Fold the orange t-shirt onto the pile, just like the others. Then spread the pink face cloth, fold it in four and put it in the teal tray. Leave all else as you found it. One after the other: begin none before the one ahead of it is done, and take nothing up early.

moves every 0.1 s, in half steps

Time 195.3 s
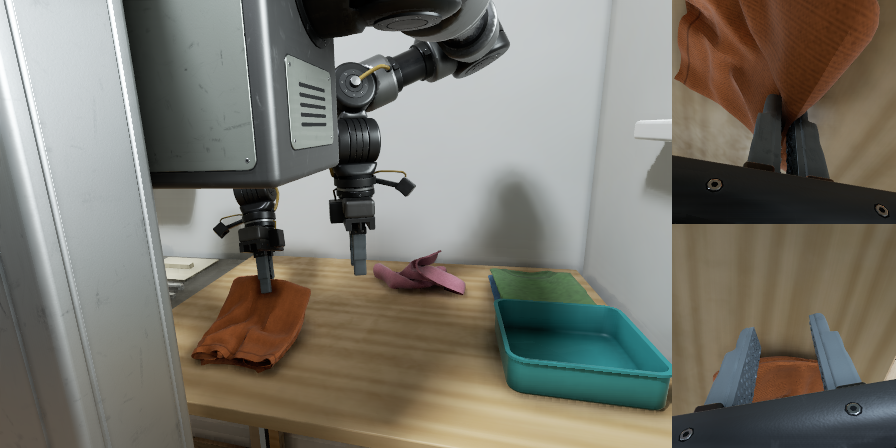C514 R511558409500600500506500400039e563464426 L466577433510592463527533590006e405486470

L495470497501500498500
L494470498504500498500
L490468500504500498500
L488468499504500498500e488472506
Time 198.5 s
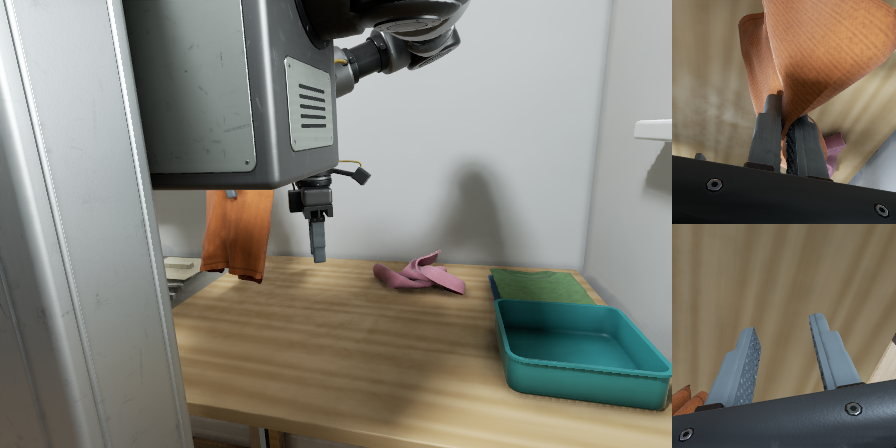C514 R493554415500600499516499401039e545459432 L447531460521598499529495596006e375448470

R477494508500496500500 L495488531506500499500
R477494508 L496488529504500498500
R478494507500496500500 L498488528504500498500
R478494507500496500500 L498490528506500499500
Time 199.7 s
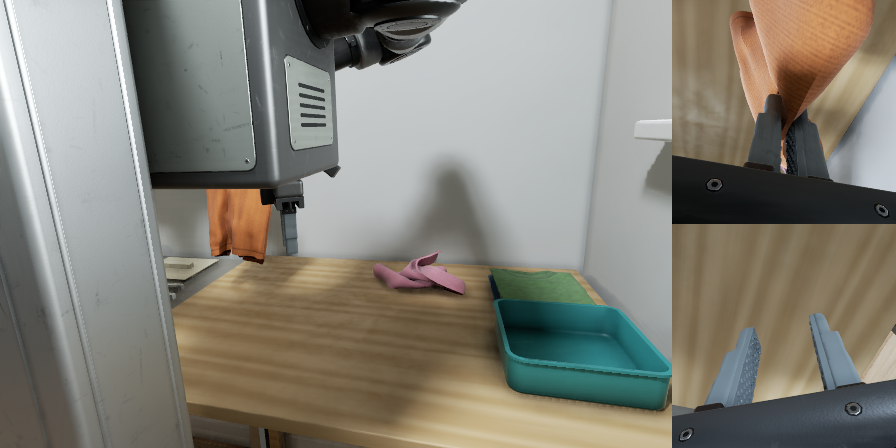C514 R481551419500600500523500403039e533457435 L445526478524597507528487595006e370445468

R497500500
hold
L501500498
hold
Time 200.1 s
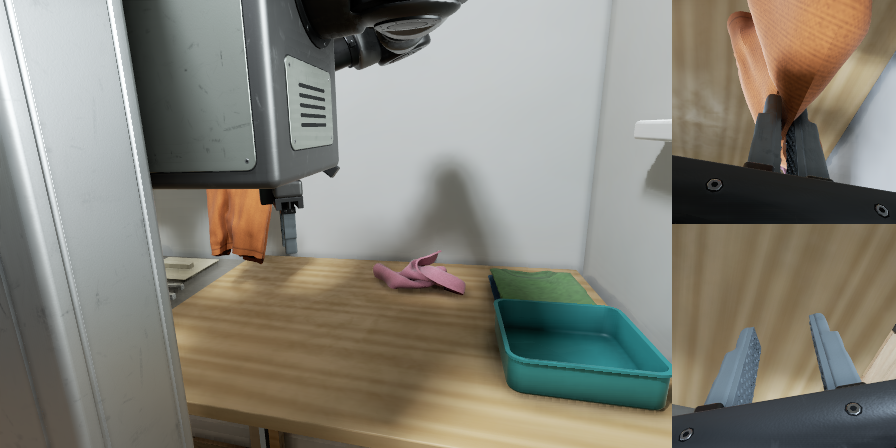C514 R481551419500600500523500403039e533457435 L446526478524597507528486595006e370445468

hold
hold
hold
hold
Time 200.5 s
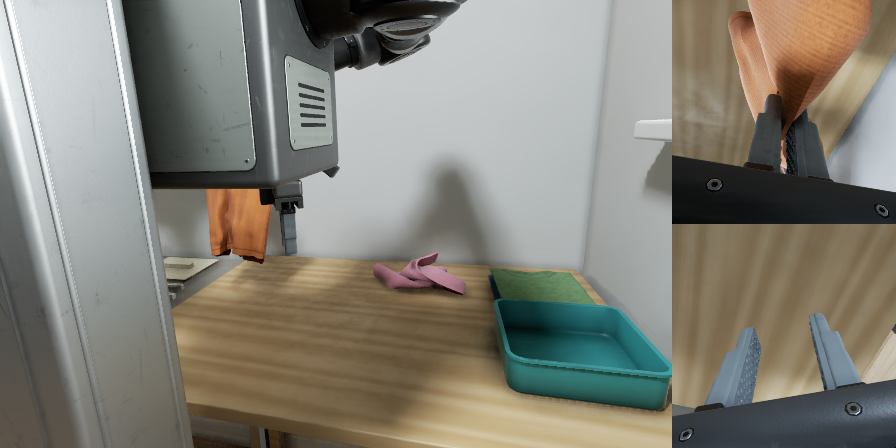C514 R480551419500600500523500403039e533457435 L446526478524597507528487595006e370445468

hold
hold
hold
hold
hold
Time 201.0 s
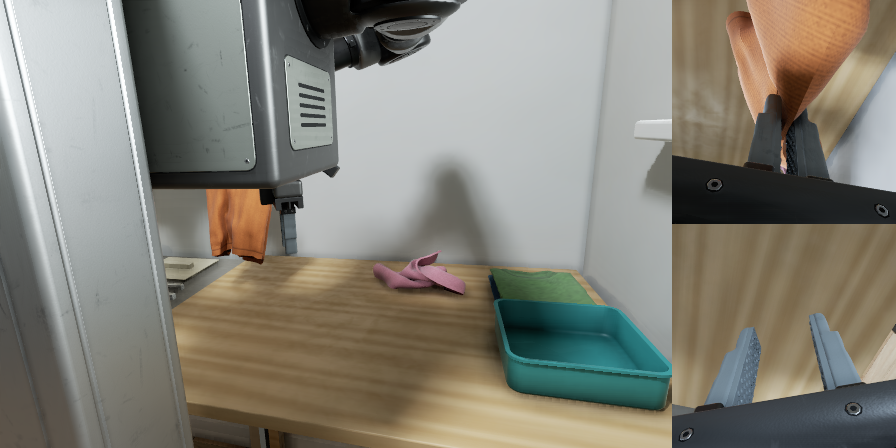C514 R480551419500600500523500403039e533457435 L446526478524597507528487595006e370445468

hold
hold
hold
hold
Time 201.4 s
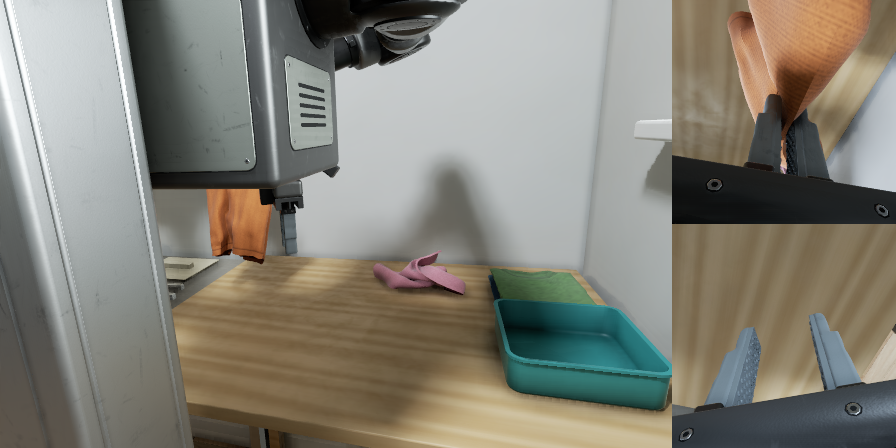C514 R480551419500600500523500403039e533457435 L446526478524597507528487595006e370445468

hold
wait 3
B500500499
B500500497
B501500494
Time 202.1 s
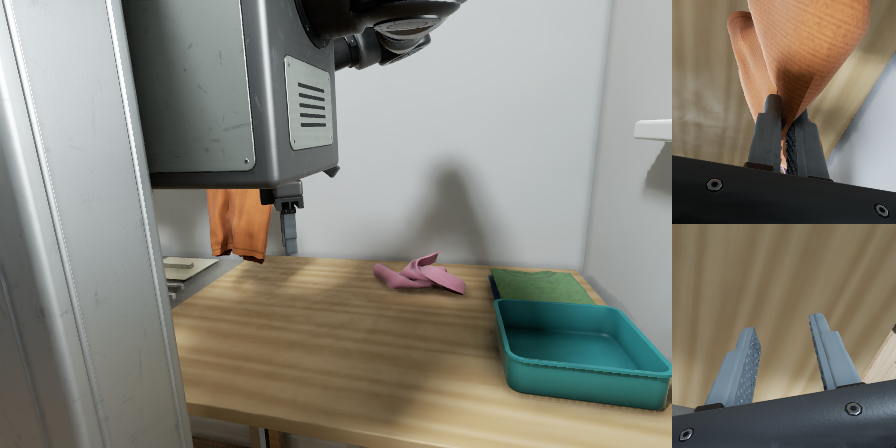C514 R481551419500600500523500403039e533457434 L446526478524597507529487595006e371445468

B501500491
B502500489
B502500487
B502500485
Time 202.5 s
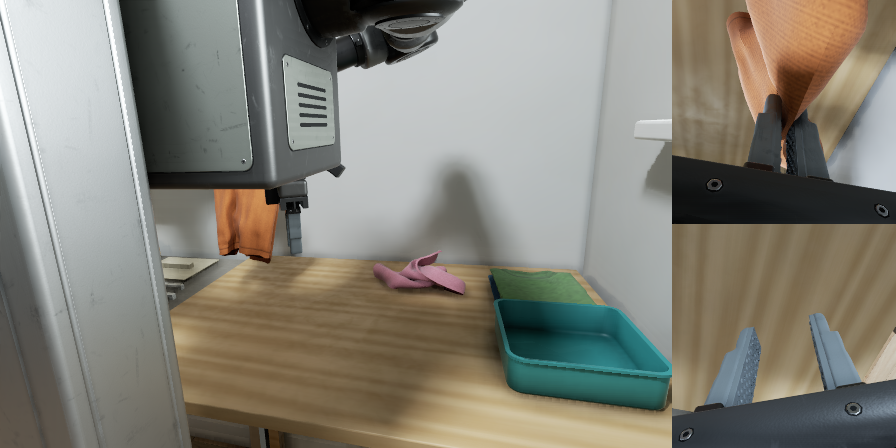C514 R483551419500600500520500402039e537457433 L451526479524597506532487594006e375445471

B502500484
B502500484
B502500484
B502500484
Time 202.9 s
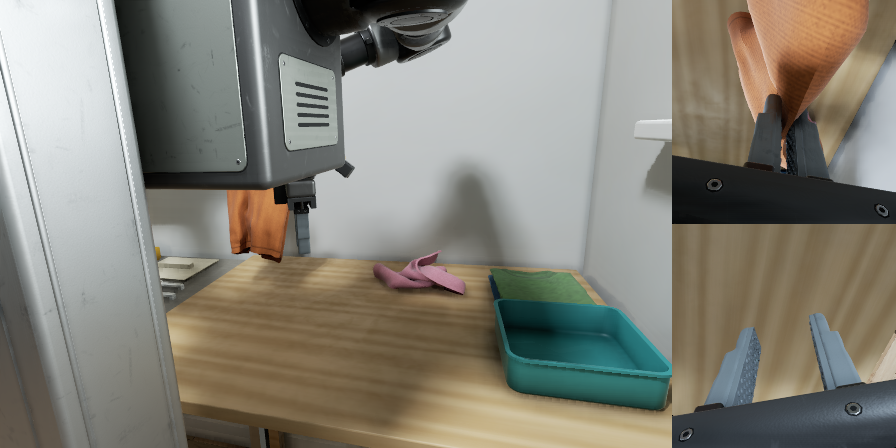C514 R487551418500600500515500401039e541457429 L458526480524597505536487592006e382445476

B502500485
B502500486
B502500487
B501500489
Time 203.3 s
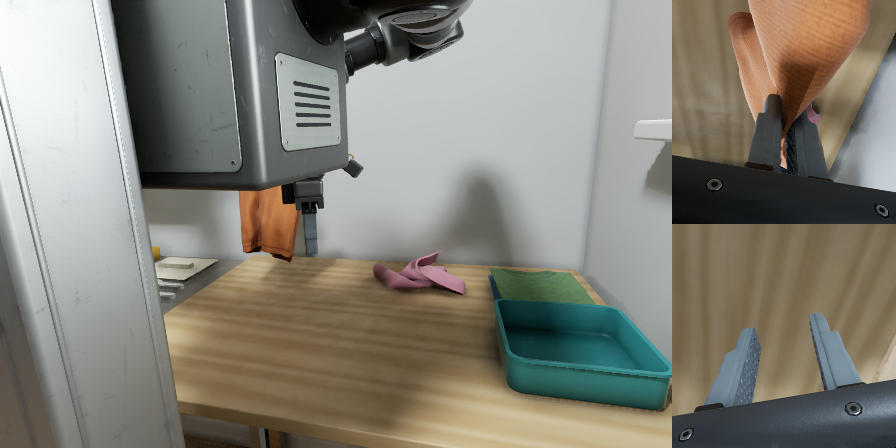C514 R491551417500600500510500401039e545457426 L464526480525597504540487591006e388445480

B501500492
B501500495
hold
hold
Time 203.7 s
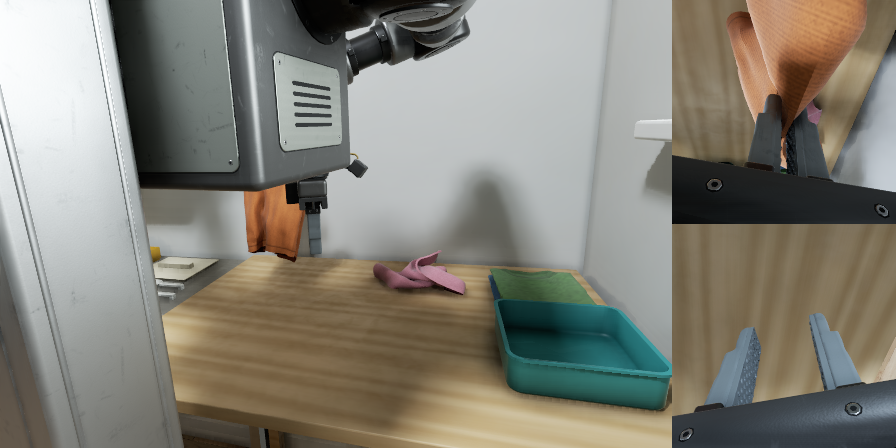C514 R492551417500600500509500400039e547457425 L466526480525597503542487590006e390445481

hold
hold
hold
hold
hold
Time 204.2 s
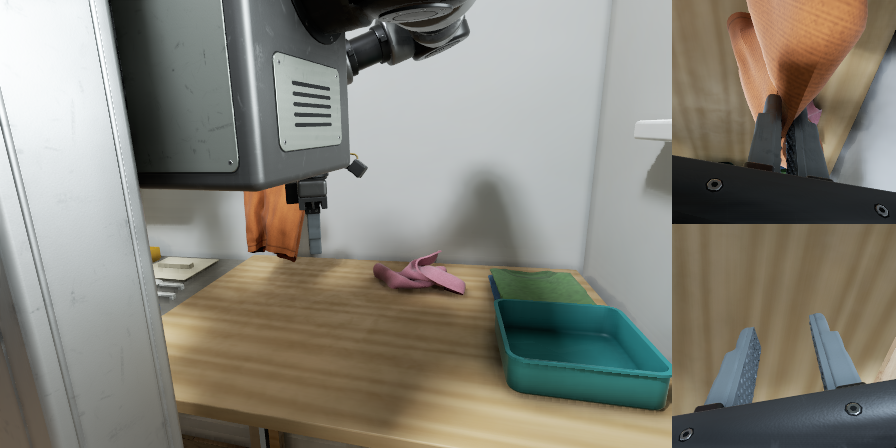C514 R492551417500600500509500400039e547457425 L466526480525597503542486590006e390445481

hold
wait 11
B500500498
B500500496
hold
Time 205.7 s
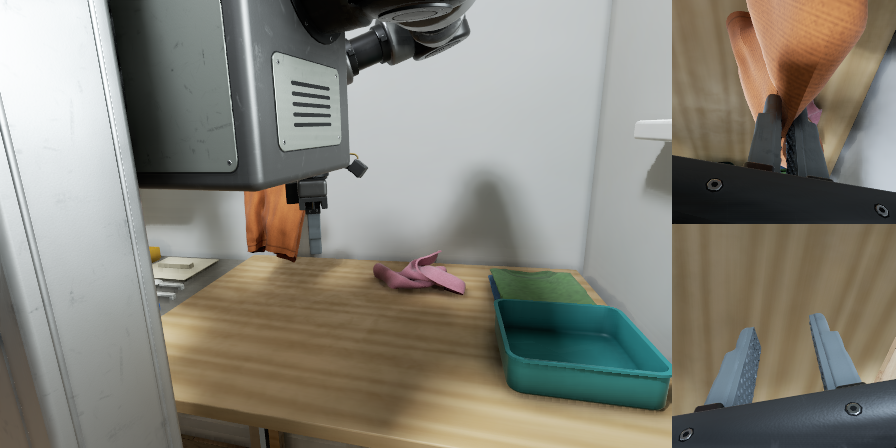C514 R493551417500600500508500400039e547457424 L467526480525597503542486590006e391445482

hold
hold
hold
hold
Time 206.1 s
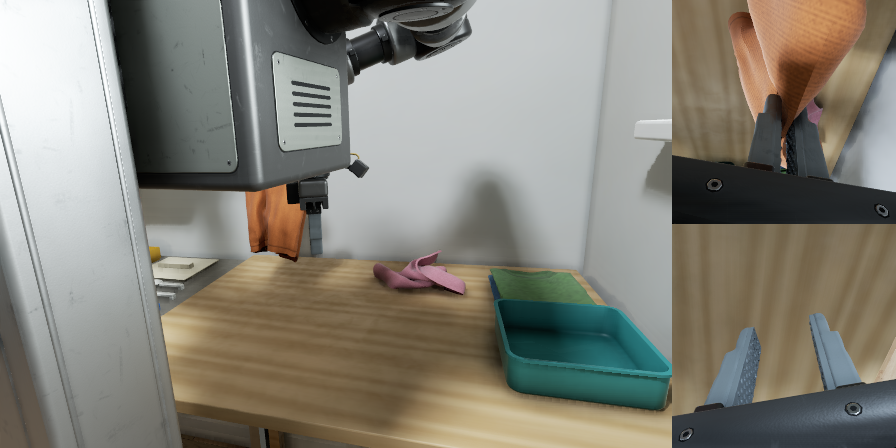C514 R493551417500600500508500400039e547457424 L467526480525597503542486590006e391445482

hold
hold
hold
hold
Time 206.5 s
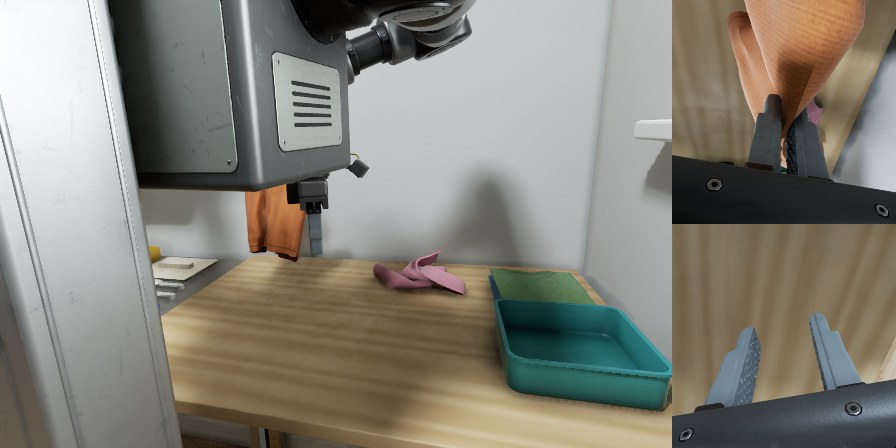C514 R493551417500600500508500400039e547457424 L467526480525597503542486590006e391445482

hold
hold
hold
hold
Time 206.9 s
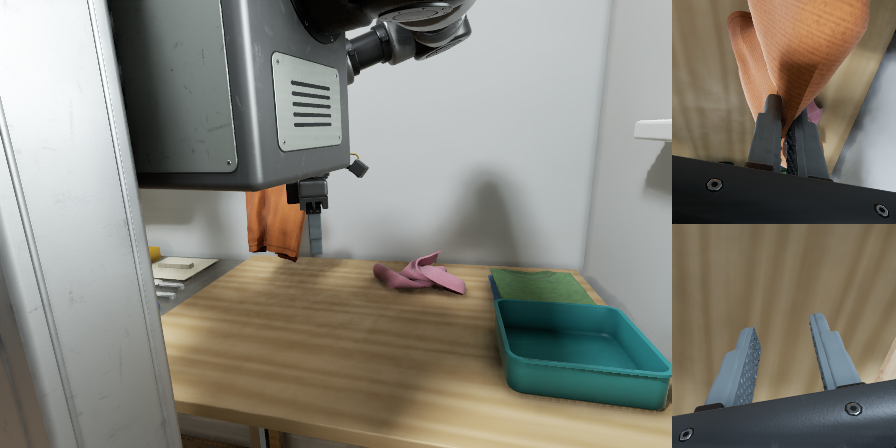C514 R493551417500600500508500400039e547457424 L467526480525597503542486590006e391445482

hold
hold
hold
hold
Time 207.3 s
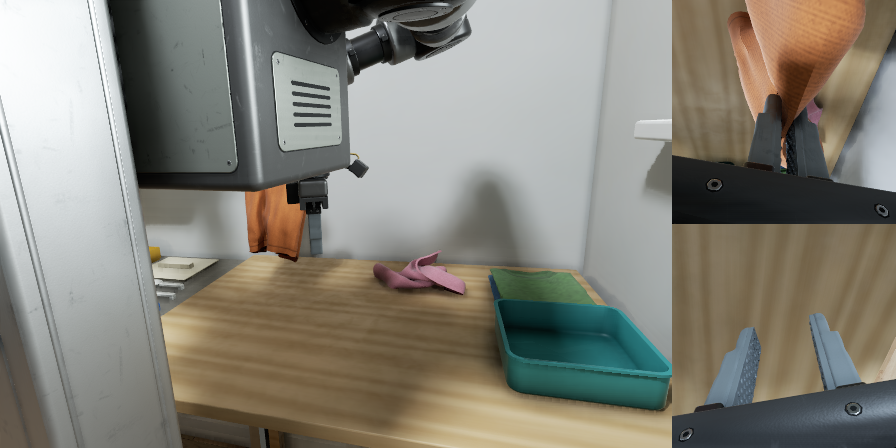C514 R493551417500600500508500400039e547457424 L467526480525597503542486590006e391445482

hold
hold
hold
B492500500
B478500500
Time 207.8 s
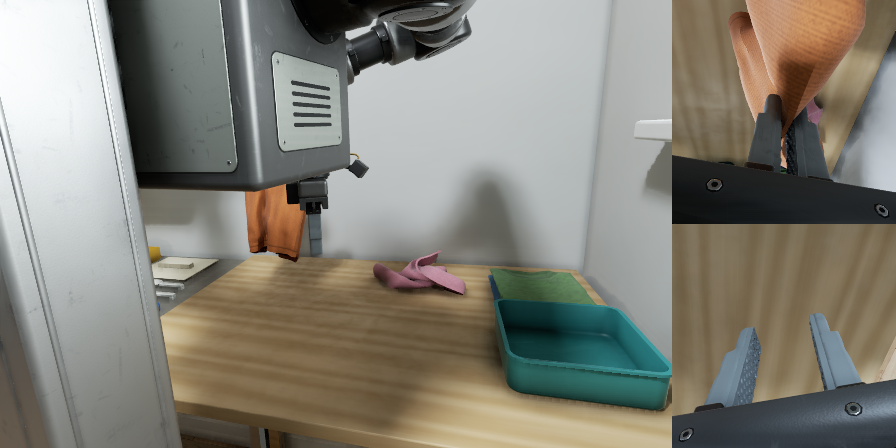C514 R493551416500600500508500400039e547457423 L467527480524597503542487590006e391445480

B466500501
B465500501
B475500501
B489500500
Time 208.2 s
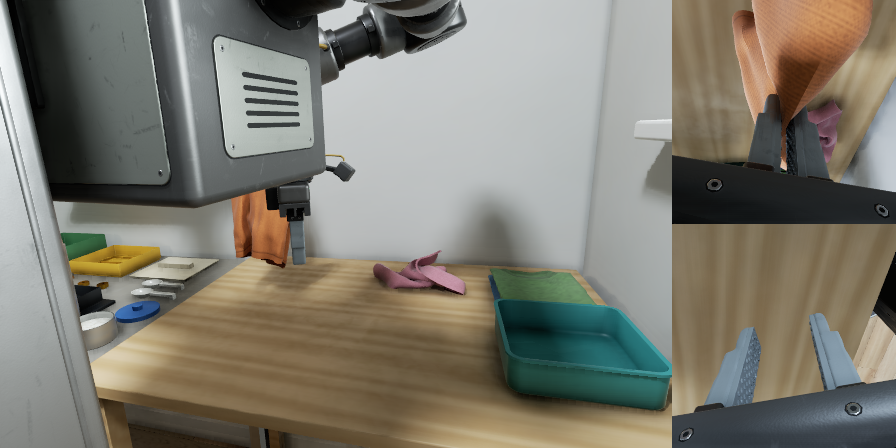C514 R485550402500600501508501400039e541457411 L460525465525597504542485589006e385445468

hold
B502500497
B502500495
B500500494
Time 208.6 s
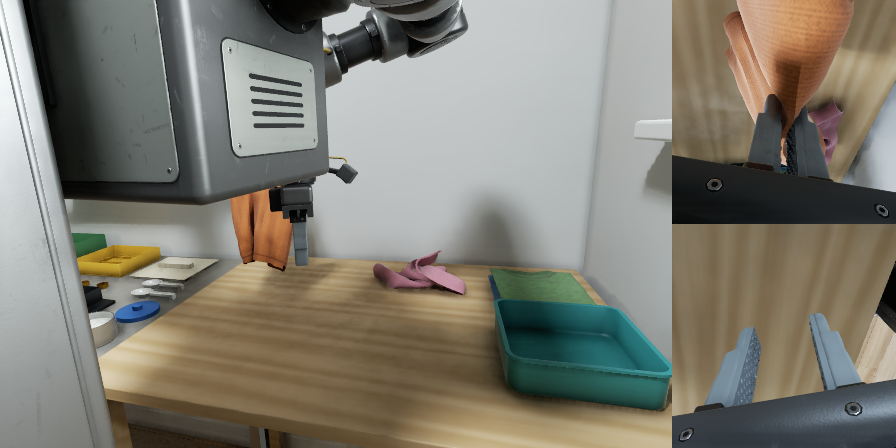C514 R487552405500600499507499400039e541457410 L462527468524597502543487589006e386445469

B499500493
B499500491
B500500489
B501500488
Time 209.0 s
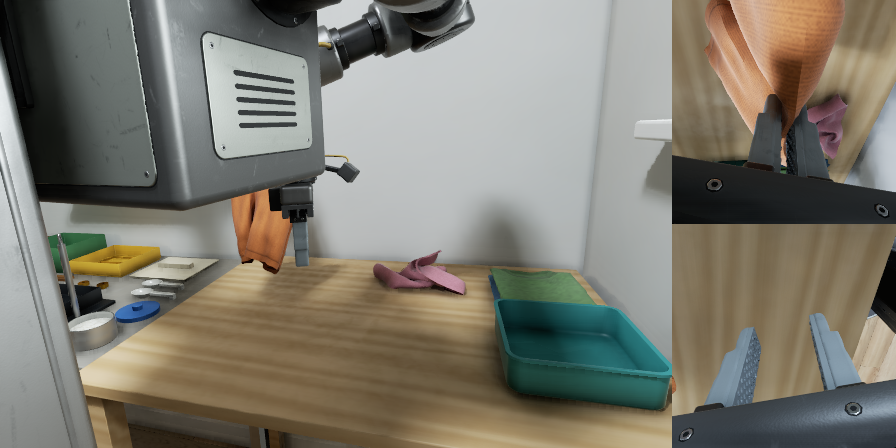C514 R488551402500600500505500400039e543457408 L465526466525597502545486588006e389445470

B501500487
B500500487
B500500486
B500500485
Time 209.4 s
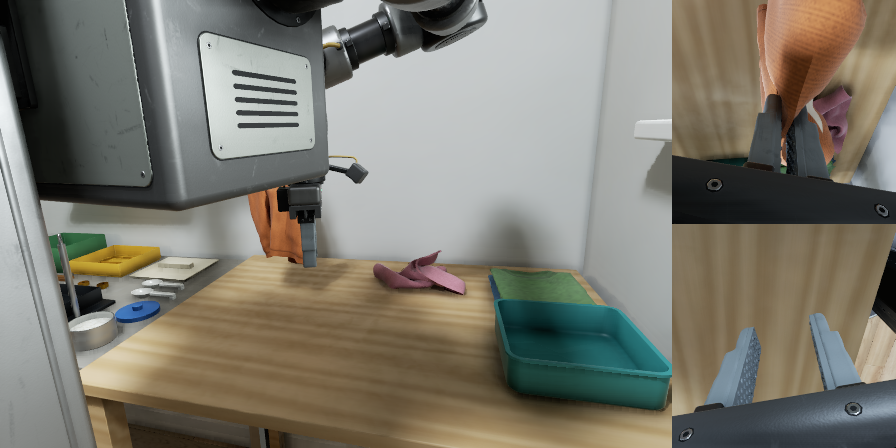C514 R491551400500600500501500400039e546457404 L471526465525597501549486586006e395445472

B500500484
B500500483
B500500483
B500500483
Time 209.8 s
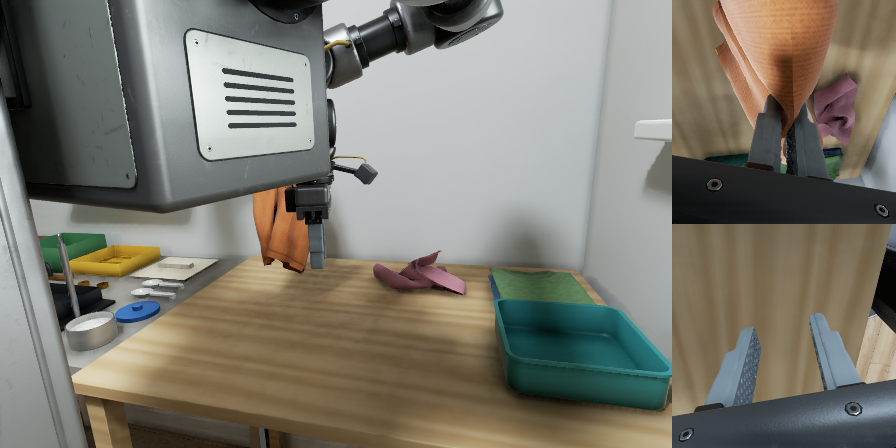C514 R495551398500600500496500400039e550457399 L477526464525597500553487584006e402445475

B500500482
B500500482
B500500483
B500500484
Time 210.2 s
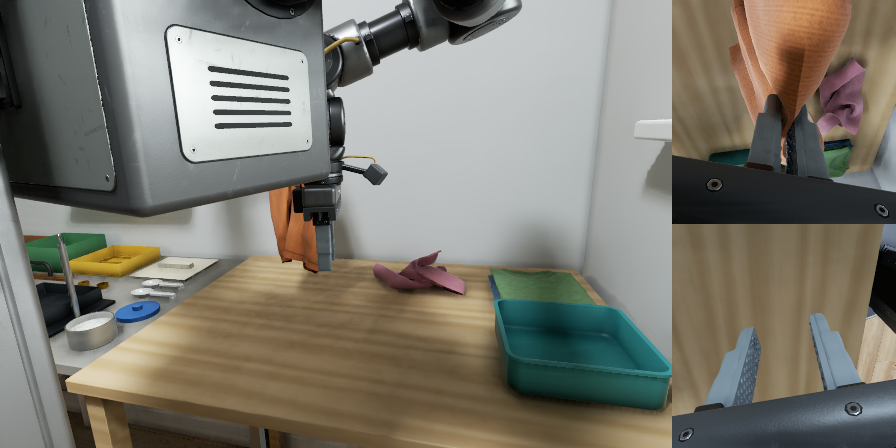C514 R498551395500600500490500400039e553457393 L484526462525597499557486581006e410445477

B500500484
B500500484
B500500485
B500500486
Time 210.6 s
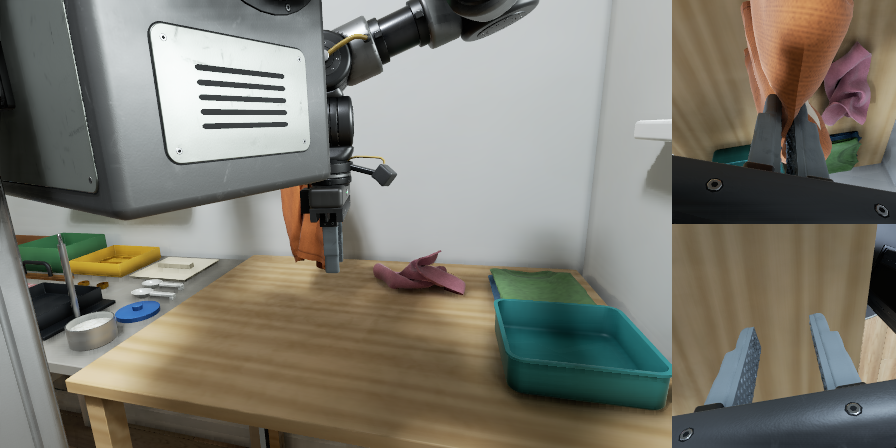C514 R501551393500600500485500401039e556457388 L491526460525597497561486578006e417445479

B500500487
B500500488
B500500490
B500500491
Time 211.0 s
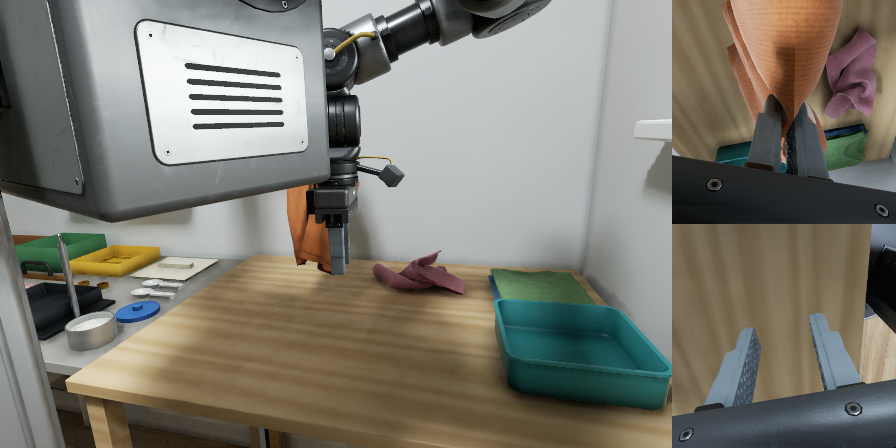C514 R504551391500600500482500402039e558457384 L495526459525597497564486575006e422445480

B500500492
B500500493
B500500495
B500500497
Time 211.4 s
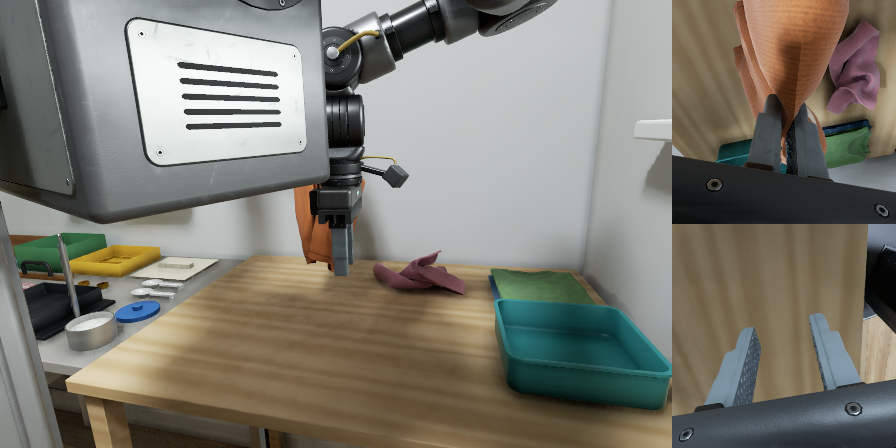C514 R505551390500600500480500402039e559457381 L498526458524597496566486574006e425445480

hold
hold
hold
hold
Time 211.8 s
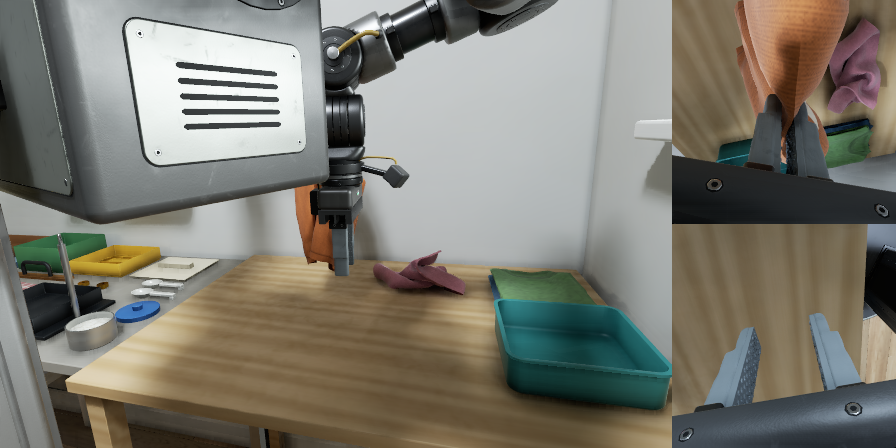C514 R505551389500600500479500402039e559457381 L498526457525597496566486574006e426445480

hold
hold
hold
hold
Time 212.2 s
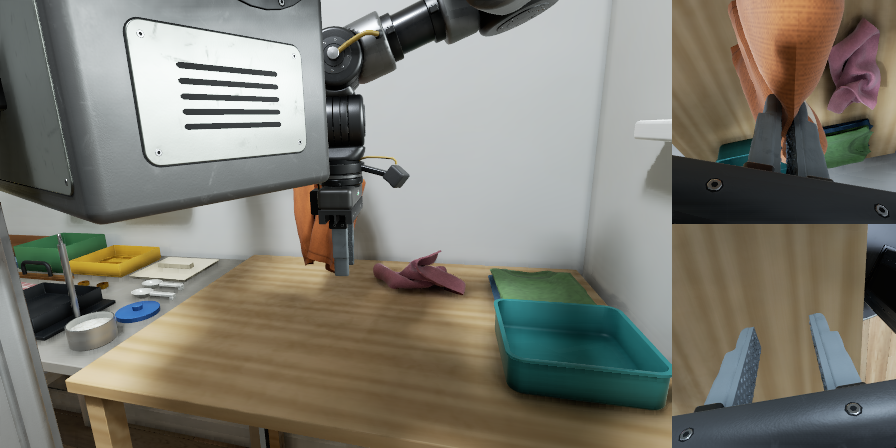C514 R505551389500600500479500402039e559457381 L498526457525597496566486574006e426445480

hold
hold
hold
hold
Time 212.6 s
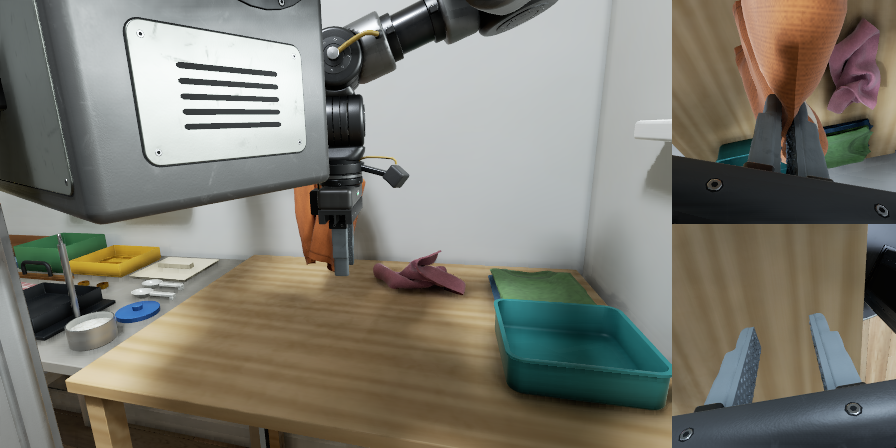C514 R505551389500600500480500402039e559457381 L498526458525597496566486574006e426445480

hold
hold
hold
hold
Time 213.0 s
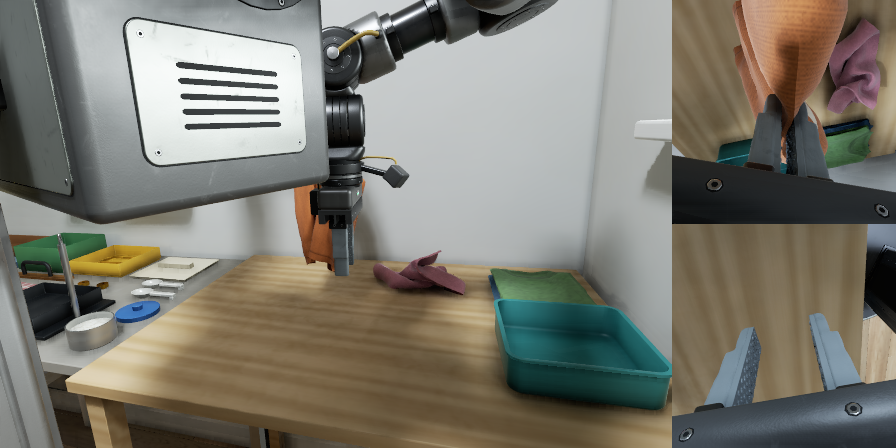C514 R505551389500600500480500402039e559457381 L498526458525597496566486574006e426445480

hold
hold
B497500500
B486500500
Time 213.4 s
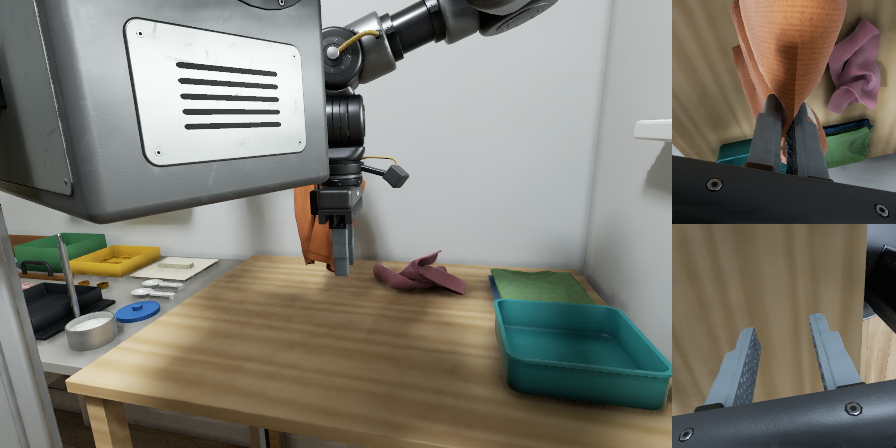C514 R505551389500600500480500402039e559457381 L498526457524597496566487574006e425445480

B471500500
B458500500
B452500500
B454500500
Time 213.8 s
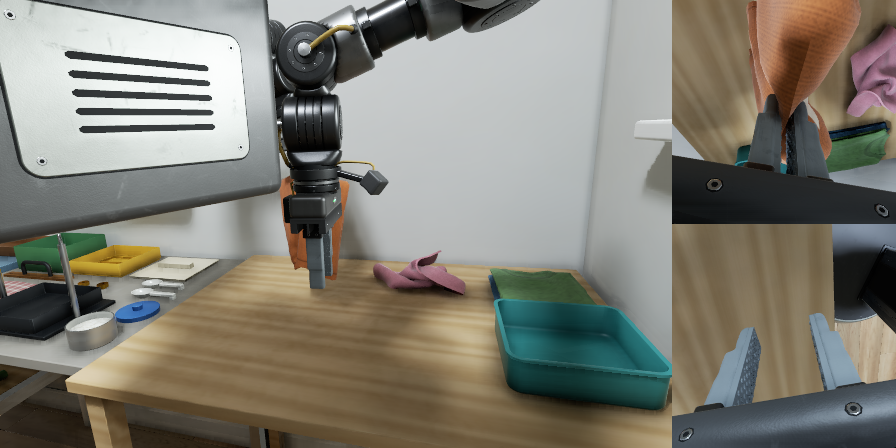C514 R494551377500600500480500402039e548457368 L487527445524597496566487574006e414445468

B464500500
B479500500
B494500495
B501500482
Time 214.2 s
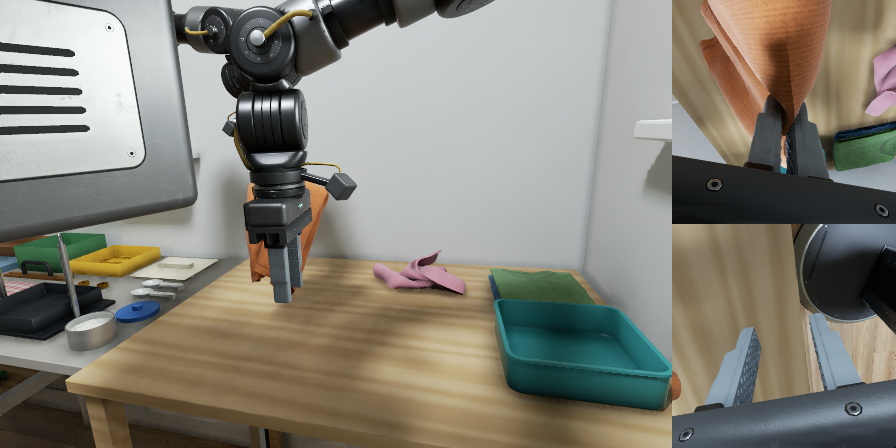C514 R486551368500600500479500402039e541457360 L480526436525597496566486574006e408445460

B501500465
L503496492 B500500450
B500500441
R501498491 B500500437
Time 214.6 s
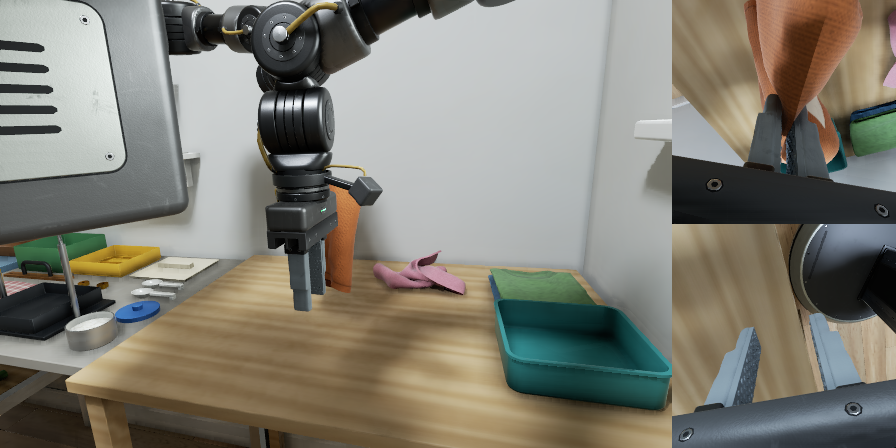C514 R494551360500600500466500406039e547457345 L498526428524597492576486564006e429445462

B500500440
B500500449
B500500463
B500500481
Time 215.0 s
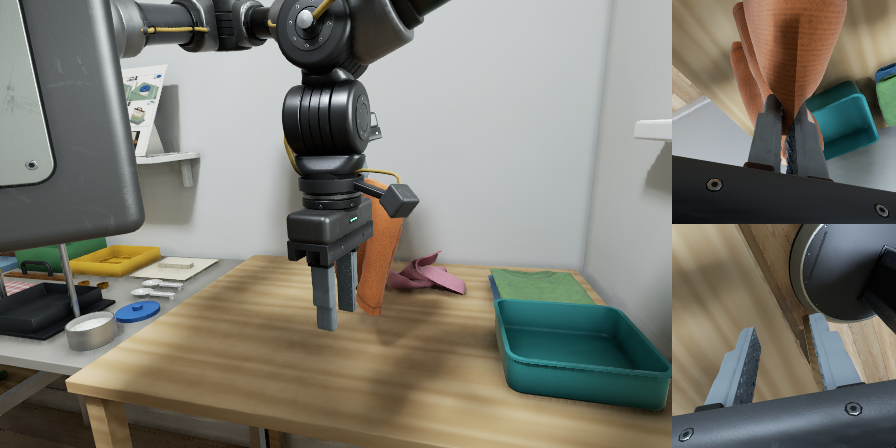C514 R502551349500600500451500413039e551457325 L516527417522597489585487551006e453445460

R494498501 L494498501 B504500494
B516500500
B530500501
L510506507 B543500501
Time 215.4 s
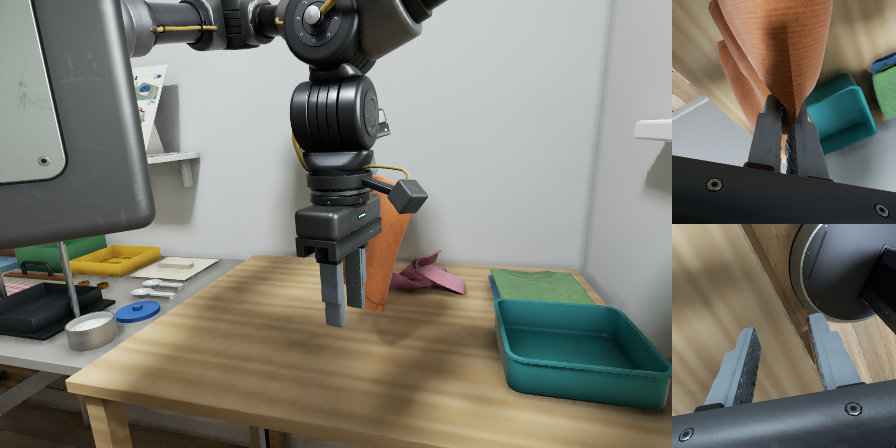C514 R506550352501600500451501413039e557457328 L520525418523597489585485550006e460445463

B551500500
B555500499
B553500499
B547500500
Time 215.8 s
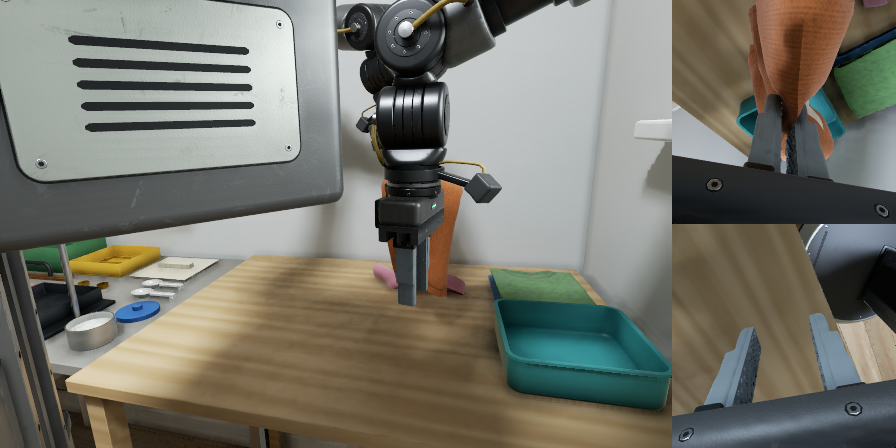C514 R528551364500600500450500413039e577457339 L543527431522597488585487550006e480445475

R494498498 B537500500
B524500500
B510500498
B501500488
